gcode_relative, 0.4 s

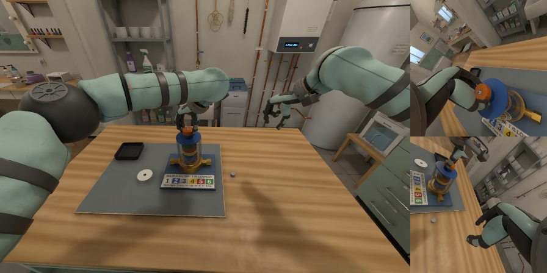R 571 -198 239, 0 0 -100, 82 57 1, 17, tips 12 19 104, 13 59 105, 5 37 62. L 598 70 192, 0 0 -100, -52 -86 -1, 32, tips 11 -17 104, 17 -63 105, 3 -61 106. Base. Head 1 28. Camera 156 1 487, 81 2 -59, 2 -100 0

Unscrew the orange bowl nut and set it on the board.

T2 G91 G1 X-1.1 Y-0.3 Z-0.1 A-0.1 B0.6 C-43.4 S47.1
T2 M100 (thumb) 1.3 6.3 0.0
T2 M100 (index) 0.0 -7.7 -0.1
T2 M100 (middle) 0.2 -9.0 -0.6
